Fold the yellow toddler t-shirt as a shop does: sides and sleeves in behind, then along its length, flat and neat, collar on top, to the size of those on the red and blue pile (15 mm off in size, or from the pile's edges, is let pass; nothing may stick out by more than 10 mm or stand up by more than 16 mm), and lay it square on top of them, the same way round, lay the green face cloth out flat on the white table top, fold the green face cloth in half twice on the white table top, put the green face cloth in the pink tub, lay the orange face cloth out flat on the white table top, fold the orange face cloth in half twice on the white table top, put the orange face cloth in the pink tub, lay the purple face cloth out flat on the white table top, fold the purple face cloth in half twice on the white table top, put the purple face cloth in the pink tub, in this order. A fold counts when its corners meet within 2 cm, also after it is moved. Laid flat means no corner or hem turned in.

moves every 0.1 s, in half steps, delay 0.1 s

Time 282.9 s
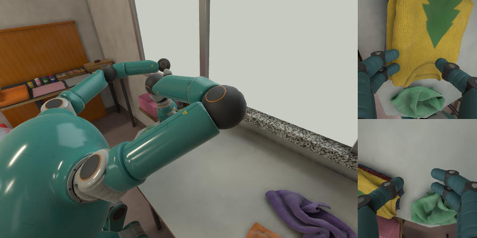C534 R488616403520596517438526426040t500471646i512528646m488528647e521550333 L488627471524589462549455425052t500535645i512466647m488466647e401576482

L502530500
L500528500e498506502
L500520500
L500512498
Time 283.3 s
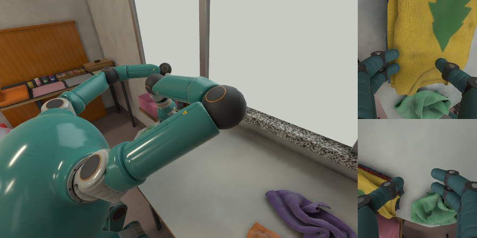C534 R488616403520597517438526426040t500471646i512528646m488528647e521550333 L489633471524589461546454424052t500535645i512466647m488466647e401579482

L503506496496500497500
L503506495493500495500t500495499i500504499m500504499
L503502496489500494500t500497500i500503500m500503500
L503500495485500493500t500496500i500504500m500503500
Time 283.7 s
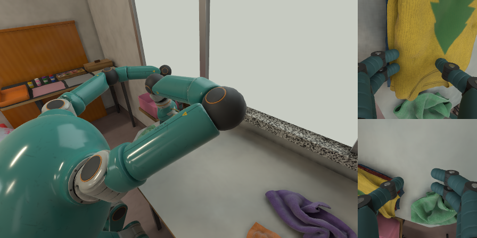C534 R488616403520596517438526426040t500471646i512528646m488528647e521551333 L489635470525587459546452425051t500535645i512466646m488466646e401581483

L503500495485500491500t500488498i500510499m500510499
L500502498491500494500t500497500i500502500m500502500
Lt500490498i500508499m500508499
Lt500505501i500497501m500497501
